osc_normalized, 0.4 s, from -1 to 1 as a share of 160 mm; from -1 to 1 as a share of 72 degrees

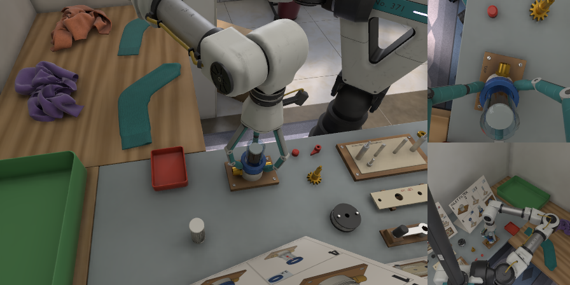R 407 -115 62, 0 0 -100, 88 48 0, 51, tips 0 -31 199, 28 16 199, -28 17 199. Camera 741 29 593, -48 -37 -80, -61 80 -1

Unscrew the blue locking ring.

[0.001, 0.002, -0.002, -0.002, -0.001, -0.386, 0.36, 0.000, -0.103, 0.022, 0.137, 0.071, 0.037, -0.136, 0.070, 0.036]
